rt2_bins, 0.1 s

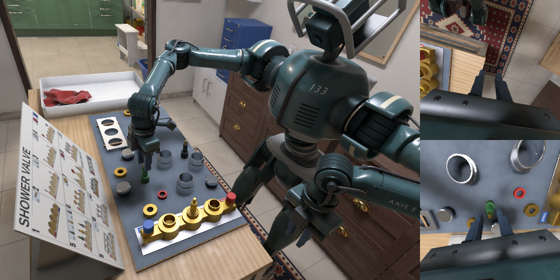R 532 -160 94, 0 0 -100, -11 99 0, 31. L 325 271 143, 0 0 -100, 0 100 0, 24. Base. Camera 738 408 649, -50 -63 -59, -83 54 13

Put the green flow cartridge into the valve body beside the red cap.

0 128 128 122 128 128 128 184 128 128 128 128 128 128 200 128 128 128
